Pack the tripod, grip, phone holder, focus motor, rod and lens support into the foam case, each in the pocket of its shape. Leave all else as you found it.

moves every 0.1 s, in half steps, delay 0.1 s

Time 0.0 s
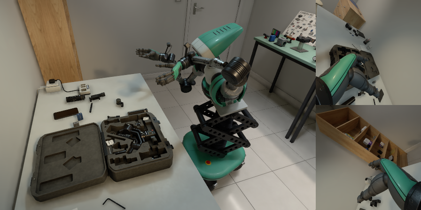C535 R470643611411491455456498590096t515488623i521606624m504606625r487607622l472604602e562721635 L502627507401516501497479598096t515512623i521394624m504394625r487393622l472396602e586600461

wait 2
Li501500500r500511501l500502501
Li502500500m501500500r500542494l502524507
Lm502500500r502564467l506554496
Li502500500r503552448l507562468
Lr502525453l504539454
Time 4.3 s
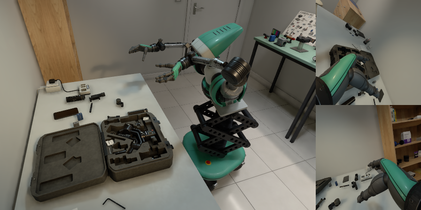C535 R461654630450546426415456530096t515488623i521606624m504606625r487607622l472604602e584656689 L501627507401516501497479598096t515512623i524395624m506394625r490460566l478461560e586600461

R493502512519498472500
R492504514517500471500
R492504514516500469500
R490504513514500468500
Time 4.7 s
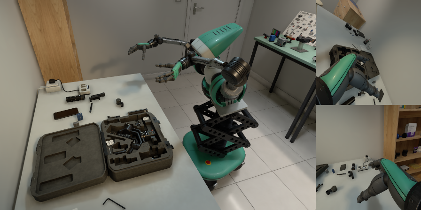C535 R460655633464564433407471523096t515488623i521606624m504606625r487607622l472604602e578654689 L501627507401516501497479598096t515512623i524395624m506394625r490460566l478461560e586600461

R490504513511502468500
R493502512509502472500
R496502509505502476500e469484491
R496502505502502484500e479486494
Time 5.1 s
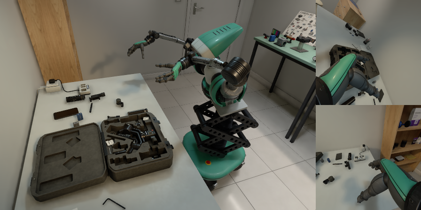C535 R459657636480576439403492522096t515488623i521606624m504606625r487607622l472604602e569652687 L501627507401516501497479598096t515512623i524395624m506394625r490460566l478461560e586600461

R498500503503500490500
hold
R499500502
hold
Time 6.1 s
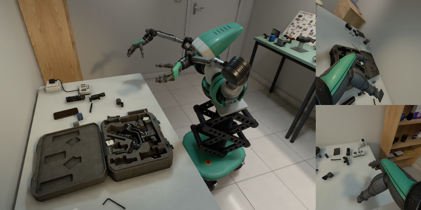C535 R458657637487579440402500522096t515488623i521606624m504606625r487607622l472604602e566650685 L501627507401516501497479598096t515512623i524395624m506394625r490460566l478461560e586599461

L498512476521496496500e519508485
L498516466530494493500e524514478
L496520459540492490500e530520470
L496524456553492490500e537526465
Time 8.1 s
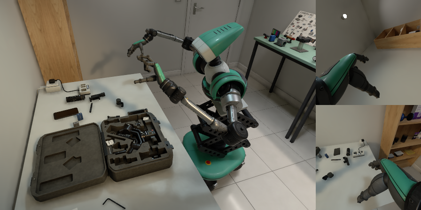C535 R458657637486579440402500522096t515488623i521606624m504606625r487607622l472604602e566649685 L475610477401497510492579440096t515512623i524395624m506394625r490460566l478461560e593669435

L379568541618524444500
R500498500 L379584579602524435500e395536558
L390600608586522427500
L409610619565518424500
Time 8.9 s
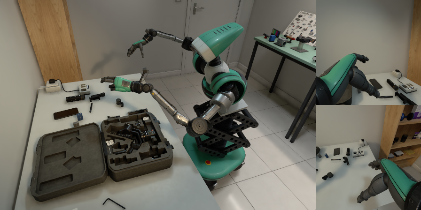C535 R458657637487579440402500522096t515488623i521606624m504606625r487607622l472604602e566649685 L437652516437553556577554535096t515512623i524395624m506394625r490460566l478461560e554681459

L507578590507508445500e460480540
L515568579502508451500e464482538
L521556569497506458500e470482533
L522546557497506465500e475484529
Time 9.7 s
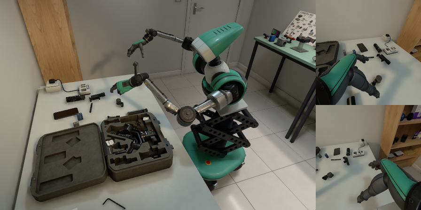C535 R458657637486579440402500522096t515488623i521606624m504606625r487607622l472604602e566649685 L445676543481578560596501529096t515512623i524395624m506394625r490460566l478461560e540674473

hold
hold
L501500498
hold
L500504500503500500500t500495501i500509501m500506500
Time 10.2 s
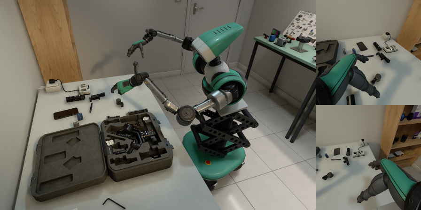C535 R458657637487579440402500522096t515488623i521606624m504606625r487607622l472604602e566649685 L446677544482579559596500529096t515512623i524395624m506394625r490460566l478461560e540673473

L499512504504502501500t500489501i500514501m500511500
L497528508508502503500t500489501i500514500m500512500
L496548512510500503500t500487500i500511500m500512500
L495560516t500488500i500505500m500512500
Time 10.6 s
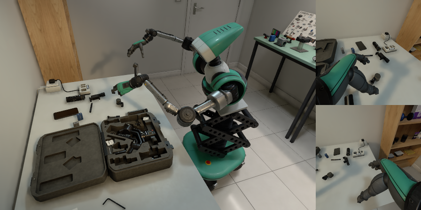C535 R458657637486579440402500522096t515488623i521606624m504606625r487607622l472604602e566649685 L445680545482577562596500528082t515503624i524408625m506404625r490460566l478461560e541676473

L494562521497500500500t500494500i500506500m500505500
L495550519491500498500t500494500m500505500
L498532513490500497500t500494500
L500518507t501481499i499507500m500509499r500499498l501499498
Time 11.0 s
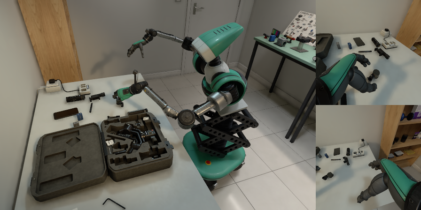C535 R458657637487579440402500522096t515488623i521606624m504606625r487607622l472604602e566649685 L444692549482577561596500528063t515493624i524416625m506413625r490460566l478461560e542682476

Lt500497500i500502500m500502500r500499500l501500500
Lt500504500i500499500
Lr500500501l500500501
hold
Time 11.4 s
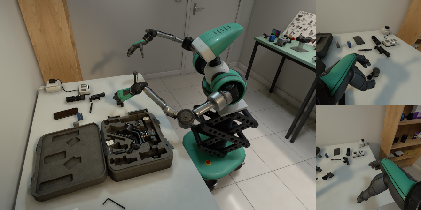C535 R458657637487579440402500522096t515488623i521606624m504606625r487607622l472604602e566649685 L444695550483579559596500528051t515485624i524419625m506418625r490460565l479461559e541682477

hold
hold
L492506504
L483512509498500499500
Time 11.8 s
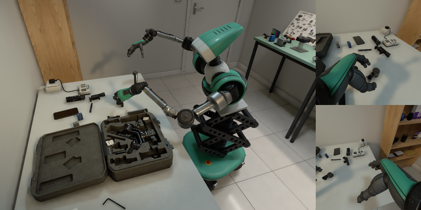C535 R458657637487579440402500522096t515488623i521606624m504606625r487607622l472604602e566649685 L444695550482579559596500528058t515490624i524417625m506417625r490460566l479461560e541682477

L471524518
L465532523499500502500
L472538524
L481536521t500496500i500503500m500503500
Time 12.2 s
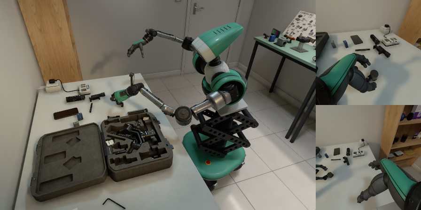C535 R458657637487579440402500522096t515488623i521606624m504606625r487607622l472604602e566649685 L437701554483579559596500528058t515490624i524417625m506417625r490460566l479461560e539682483

L491530518t500494500i500505500m500505500e495502516
L495524514t500494500i500505500
L498516509t500496500i500502500m500502500
L499510504t501486498i499506499m500506498r500500498l500500498
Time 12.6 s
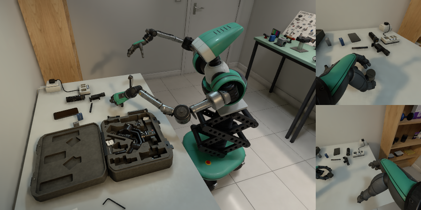C535 R458657637487579440402500522096t515488623i521606624m504606625r487607622l472604602e566649685 L435707558482579559596500528049t515485624i524421625m506421625r490460566l479461560e538682487

L499502502t500498500i500502500m500502500r500501500l501500500
Lt500488498i500508500m500507499r500500499l500500498
L502498501t499506501i501498501m500498501r500500501l500500501
Lt499501500i500501500m500501500
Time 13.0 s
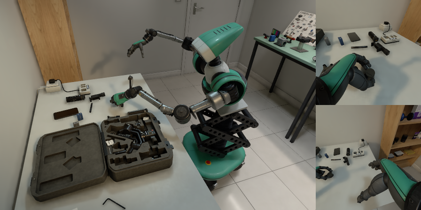C535 R458657637487579440402500522096t515488623i521606624m504606625r487607622l472604602e566649685 L435708558482579559596500528035t516476623i523427625m506426625r490460565l479461559e537683488

Lt500505501i500505500m500505501r500500501
Li500510500m500511500
Lt500496500i500501500m500501500
Lt501483497i499504499m500503498r500500498l500500498
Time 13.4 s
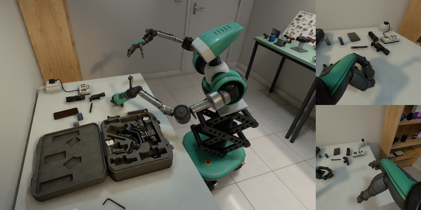C535 R458657637487579440402500522096t515488623i521606624m504606625r487607622l472604602e566649685 L435708558482579559596500528033t515480624i524432625m506432625r490460566l478461560e538683488

Lt502470492i499510497m500509496r500500497l501500497
Lt503466488i498516496m500514495r500500497
Lt503471489i498516495m500515494r500500497l501499497
Lt503471489i498517495m499517494r500500497
L500490500l500500498
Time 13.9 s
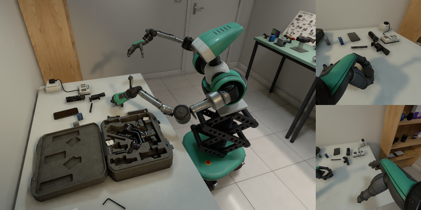C535 R458657637487579440402500522096t515488623i521606624m504606625r487607622l472604602e566649685 L435708558482579559596500528025t516471623i524432625m506430624r490460563l479461556e538683488

L500480500r500500497l500500498
L502464501t503470488l500500498
L502456501
L500460500m500515494r500499498l500499498
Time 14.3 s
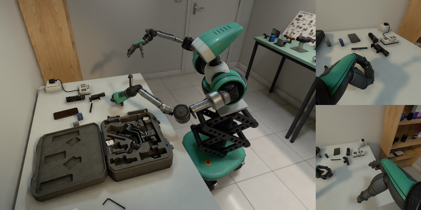C535 R458657637487579440402500522096t515488623i521606624m504606625r487607622l472604602e566649685 L435704558482579559596500528025t516472624i524433625m505431625r490460559l479460554e537682488

L500470500
hold
Lt502470488r499499499l500499499
L500498500
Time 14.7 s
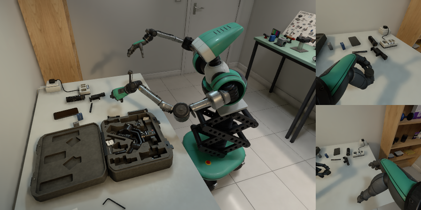C535 R458657637487579440402500522096t515488623i521606624m504606625r487607622l472604602e566649685 L435698558482579559596500528025t516472624i524433625m505431625r490459557l478459552e536679488

hold
Lr500499499
hold
L502492494
L502480487502500501500
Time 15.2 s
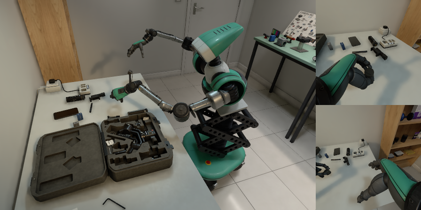C535 R458657637487579440402500522096t515488623i521606624m504606625r487607622l472604602e566649685 L435698558482579559596500528025t515472624i524433625m505431625r490458556l478458551e536679488

L503458470504498501500
L503434450506494502500
L506422429510492503500e512480448
L507428412514492505500e520484440
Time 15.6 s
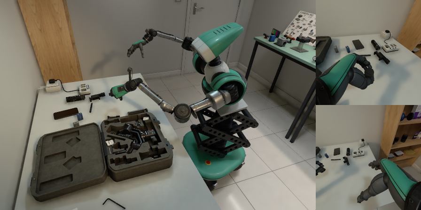C535 R458657637487579440402500522096t515488623i521606624m504606625r487607622l472604602e566649685 L435687550479577561595501531025t515472624i524433625m505431625r490458556l478458551e537678484

L508446398515488507500e530498437
L509464389515486507500e540508435
L512482381514484505500e545514434
L514490375511482506500e550512438
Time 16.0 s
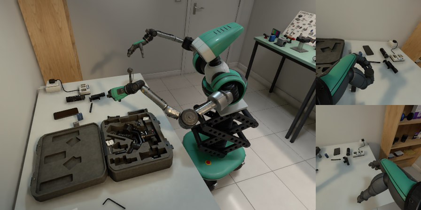C535 R458657637487579440402500522096t515488623i521606624m504606625r487607622l472604602e566649685 L436677528470568567592501540025t515472624i524433625m505431625r490458556l478458551e543676470

L516494374508480503500e552508442
L519494376505478504500e550502448
L519498379500476500500e548498454
L520498377497474498500e544490458
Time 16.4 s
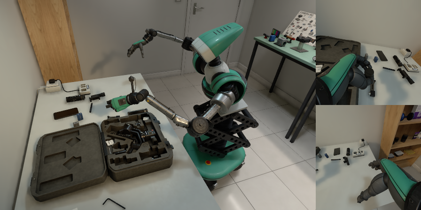C535 R458657637487579440402500522096t515488623i521606624m504606625r487607622l472604602e566649685 L439676500458564564584501554025t515472624i524433625m505431625r490458556l478458551e554678457

L524498380494472495500e541486463
L525498381490472493500e537484468
L525500381488470489500e531482473
L526502379485468486500e521480479
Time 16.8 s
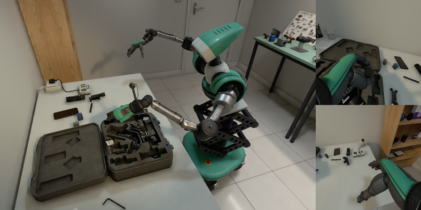C535 R458657637486579440402500522096t515488623i521606624m504606625r487607622l472604602e566649685 L443676473449569551571501570025t515472624i524433625m505431625r490458556l478458551e563676449

L527504385485468483500e515480484
L526510394485468481500e507480490
L521518413488474483500
L517526435491482488500
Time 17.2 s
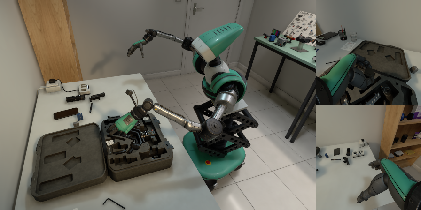C535 R458657637486579440402500522096t515488623i521606624m504606625r487607622l472604602e566649685 L448678448448580530553502585025t515472624i524433625m505431625r490458556l478458551e567671445

L510528457495488494500
L505522476498494496500
L503512490
hold
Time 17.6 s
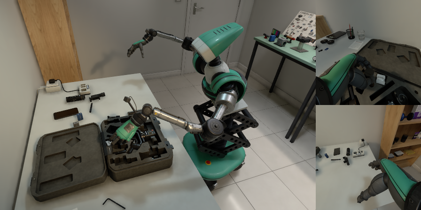C535 R458657637487579440402500522096t515488623i521606624m504606625r487607622l472604602e566649685 L450684440450583524546502589025t515472624i524433625m505431625r490458556l478458551e568671444

L502500501
hold
hold
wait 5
L503500502498498499500
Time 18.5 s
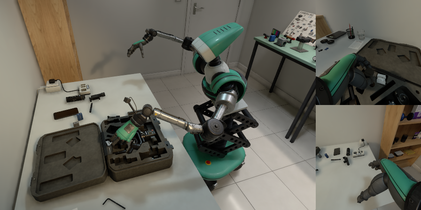C535 R458657637487579440402500522096t515488623i521606624m504606625r487607622l472604602e566649685 L450684439450583524547502588025t515472624i524433625m505431625r490458556l478458551e568672444

L505504504
L506506502498496499500
L507508500
L506506502
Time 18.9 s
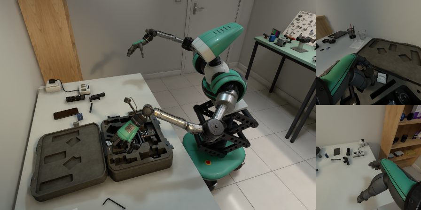C535 R458657637487579440402500522096t515488623i521606624m504606625r487607622l472604602e566649685 L451686440450584522545503589025t515472624i524433625m505431625r490458556l478458551e568672444

L503506502
L502508501
L501508498
L501508498
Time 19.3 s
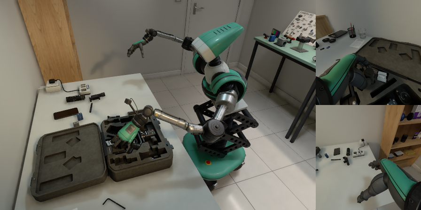C535 R458657637487579440402500522096t515488623i521606624m504606625r487607622l472604602e566649685 L452688440450584522545503589025t515472624i524433625m505431625r490458556l478458551e569673444

L501508498
L500508500
L500508500
L502508501
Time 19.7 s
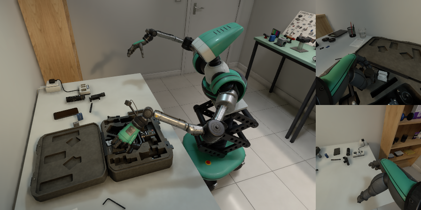C535 R458657637487579440402500522096t515488623i521606624m504606625r487607622l472604602e566649685 L452690440450584522545503589025t515472624i524433625m505431625r490458556l478458551e570673444

L502508501
L500508500
L500508500
L501504498
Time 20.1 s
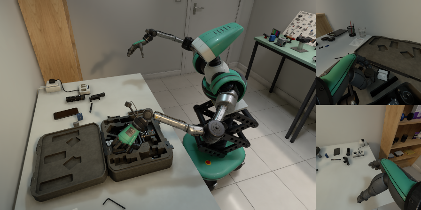C535 R458657637487579440402500522096t515488623i521606624m504606625r487607622l472604602e566649685 L452692440450584522545503589025t515472624i524433625m505431625r490458556l478458551e570674444

hold
hold
L502500501
hold
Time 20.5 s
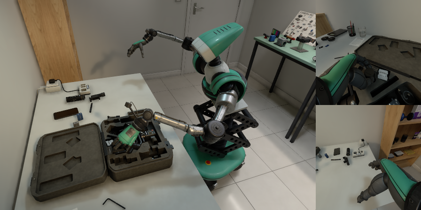C535 R458657637487579440402500522096t515488623i521606624m504606625r487607622l472604602e566649685 L452692440450584522545503590025t515472624i524433625m505431625r490458556l478458551e570674444

Lt502475491i498513496m500513495r500499500
Lt501490498i499505499m500505499
L500498500t500501500i500499500m500499500r500501500
Lt500501500i500499500r500501500
Lt500501500i500498500m500498500
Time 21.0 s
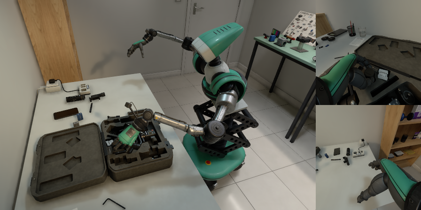C535 R458657637487579440402500522096t515488623i521606624m504606625r487607622l472604602e566649685 L452692440450584522545503589027t515473624i524432625m505431625r490457556l478458551e570674444

Lt501501500i500498500m500498500
Lt501505500i500495500m500495500r500500501l500500501
Lt500508500i500494500m500493500r500500503l501502503
Lm501496500r500501504l501503504
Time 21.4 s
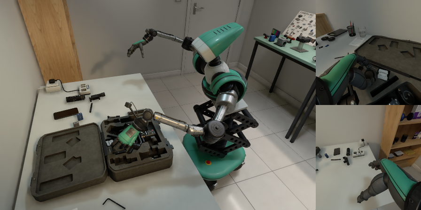C535 R458657637487579440402500522096t515488623i521606624m504606625r487607622l472604602e566649685 L452692440450584522545503589032t515476624i524429625m505427625r490458556l478458551e570674444

Lm501499500r500501507l500501503
Lt500501500l500500502
L503492500r500500504l500500502
L503484500r500500502
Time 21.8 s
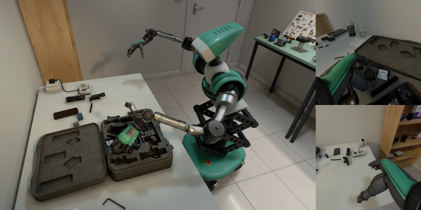C535 R458657637487579440402500522096t515488623i521606624m504606625r487607622l472604602e566649685 L452692440450584522545503589043t515482624i524424625m506424625r490460563l478460555e570674444

L503474500r500500502l500500502
L503470500
L503474500l500500502
L503480500
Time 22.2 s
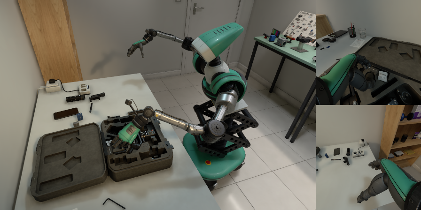C535 R458657637487579440402500522096t515488623i521606624m504606625r487607622l472604602e566649685 L452687440450584522544503590043t515482624i524424625m506424625r490460566l478460557e570673443

hold
Ll501500501
hold
hold
L500494503t500506500i500495500m500495500
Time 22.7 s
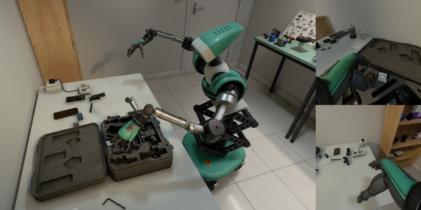C535 R458657637487579440402500522096t515488623i521606624m504606625r487607622l472604602e566649685 L452685440450584522545503589043t515482624i524424625m506424625r490459566l479461559e569672443

L503490510500504503500t500508500i500492500m500492500
L506488532506514509500m500493500
L508492556509526514500e532498484
L509496577514538518500
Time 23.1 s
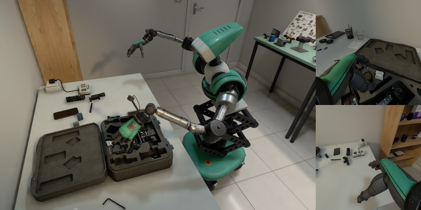C535 R458657637487579440402500522096t515488623i521606624m504606625r487607622l472604602e566649685 L453683445448581528551502586057t515489624i524417625m506417625r490459566l479461559e571672443

L511498588515548519500
L510502593517552518500
L508502589516552515500
L509502584514552508500
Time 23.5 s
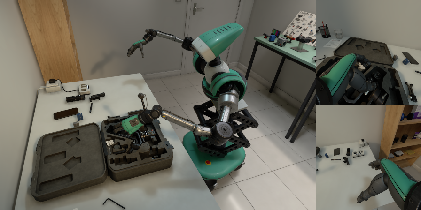C535 R458657637487579440402500522096t515488623i521606624m504606625r487607622l472604602e566649685 L456683465453570554577502564058t515490624i524417625m506416625r490459566l479461559e578673440

L507500580511552506500
L505500576508554503500
L504500571504554501500
L505498566498554499500
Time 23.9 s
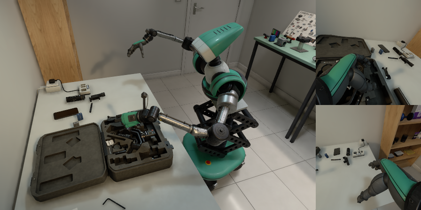C535 R458657637487579440402500522096t515488623i521606624m504606625r487607622l472604602e566649685 L458683483476564573595501530058t515490624i524417625m506416625r490459566l479461559e575677442

L504498564494554498500
L505498559490556500500
L505498556486556502500
L506498555483554502500
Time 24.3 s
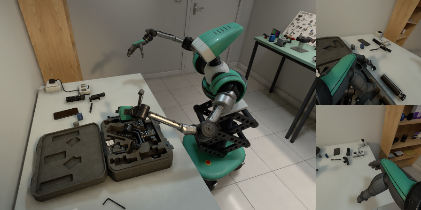C535 R458657637486579440402500522096t515488623i521606624m504606625r487607622l472604602e566649685 L461683496507568573599501489058t515490624i524416625m506416625r490459566l479461559e563679450

L507498553482554504500
L507498550482556507500
L507498550481556508500
L508496552482554511500
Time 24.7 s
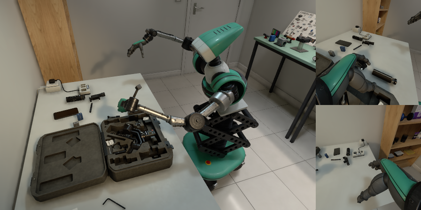C535 R458657637486579440402500522096t515488623i521606624m504606625r487607622l472604602e566649685 L463683507532577555586501449058t515490624i524416625m506416625r490459566l479461559e549674461

L510498553483554512500
L510504553488552513500
L510514553489548514500
L511528551490542513500
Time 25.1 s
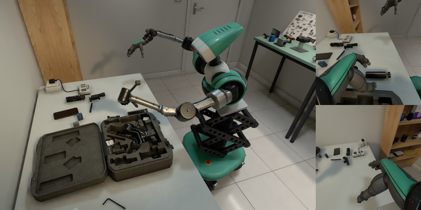C535 R458657637486579440402500522096t515488623i521606624m504606625r487607622l472604602e566649685 L466684517541586531559501420058t515490624i524416625m506416625r490459566l479461559e539667473

L511540548493534510500e486500532
L511544541494526508500
L509540532497518508500
L506530522499510504500
